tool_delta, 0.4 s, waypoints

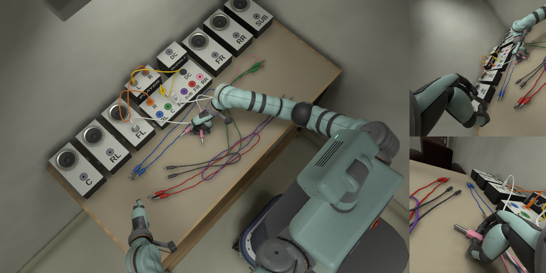R -18 1419 518, 2 91 -40, -100 0 -6, 2, tips 15 28 90, 16 48 91, 6 37 57. L -187 1191 179, -8 97 25, 29 26 -92, 12, tips 14 -22 90, 14 -57 91, 5 -37 62. Base. Camera 1421, 0 94 34, 100 0 0

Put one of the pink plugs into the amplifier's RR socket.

R517500491500498500498t503521487i504482487m500500497 L500500500500500500501t500500500i500500500m500500500 B500500500
